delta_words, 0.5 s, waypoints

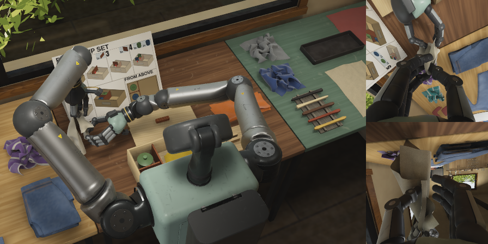R -271 1412 1047, -86 31 -42, 43 -1 -90, 21, tips 0 -20 145, 23 19 146, 0 19 146, -23 18 146. L -302 1292 1059, 0 100 1, -12 1 -99, 0, tips 0 9 145, 23 2 145, 0 -8 148, -23 3 145. Base. Camera 1554, 4 78 62, 100 -5 0

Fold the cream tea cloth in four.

R right 0 tipaway 0 close 13t500507500i500492500m500493500r500491500 L right 1 open 1t500493497i500500500m500509497r500500500 B500500500
